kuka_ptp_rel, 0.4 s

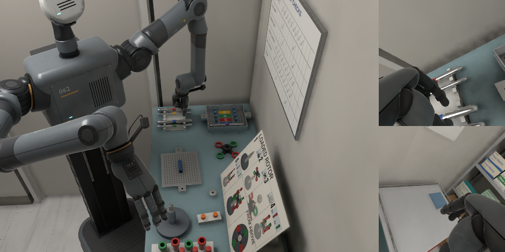R joints 87 51 -55 85 -113 85 -130, 627 -55 471, 0 0 -100, 100 0 0, 96, tips 17 -13 122, 29 106 124, 6 107 125, -18 107 121. L joints -1 121 -88 122 -100 24 -6, 9 462 85, 21 -13 -97, 94 -25 24, 9, tips 16 -29 123, 25 -64 125, 6 -43 75, -13 -40 67. Torso joints 845. Base. Camera 1101 -245 1175, -61 42 -67, 58 81 -2

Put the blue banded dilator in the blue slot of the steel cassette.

R: PTP_REL {A1 -0.01, A2 -0.04, A3 -0.02, A4 -0.07, A5 -0.01, A6 -0.03, A7 -0.03}
L: PTP_REL {A1 -0.27, A2 -7.80, A3 0.93, A4 2.78, A5 -17.80, A6 8.77, A7 21.44}
L: GRIP(9.2)
